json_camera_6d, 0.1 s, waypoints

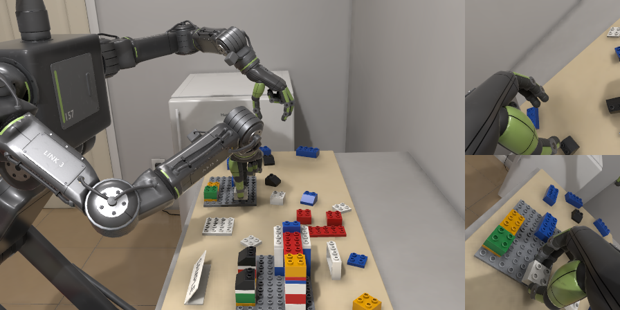R 19 81 1051, 5 92 39, 3 -40 92, 26, tips 15 25 124, 23 66 125, 6 66 126, -10 43 56, -22 42 51. L 107 -108 1196, 5 93 36, -98 -2 21, 52, tips 15 -13 124, 24 -80 125, 6 -80 126, -10 -40 66, -21 -39 59. Base. Camera 1312, -5 -93 -36
{"right": {"position": [0.019, 0.081, 1.051], "rotation": [-0.998, 0.036, 0.047, 0.029, -0.397, 0.918], "gripper": 0.026, "thumb": [0.015, 0.025, 0.124], "index": [0.023, 0.066, 0.125], "middle": [0.006, 0.066, 0.126], "ring": [-0.010, 0.043, 0.056], "little": [-0.022, 0.042, 0.051]}, "left": {"position": [0.107, -0.108, 1.196], "rotation": [-0.203, 0.367, -0.908, -0.978, -0.024, 0.208], "gripper": 0.052, "thumb": [0.015, -0.013, 0.124], "index": [0.024, -0.080, 0.125], "middle": [0.006, -0.080, 0.126], "ring": [-0.010, -0.040, 0.066], "little": [-0.021, -0.039, 0.059]}, "base": [0.000, 0.000, 0.000]}

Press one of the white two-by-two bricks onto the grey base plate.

{"right": {"position": [0.019, 0.081, 1.053], "rotation": [-0.998, 0.039, 0.041, 0.022, -0.401, 0.916], "gripper": 0.012, "thumb": [0.018, 0.051, 0.117], "index": [0.022, 0.054, 0.122], "middle": [0.005, 0.052, 0.120], "ring": [-0.010, 0.042, 0.056], "little": [-0.021, 0.041, 0.052]}, "left": {"position": [0.107, -0.108, 1.196], "rotation": [-0.203, 0.367, -0.908, -0.978, -0.024, 0.209], "gripper": 0.053, "thumb": [0.015, -0.013, 0.124], "index": [0.024, -0.081, 0.125], "middle": [0.006, -0.080, 0.126], "ring": [-0.010, -0.040, 0.066], "little": [-0.021, -0.039, 0.059]}, "base": [0.000, 0.000, 0.000]}
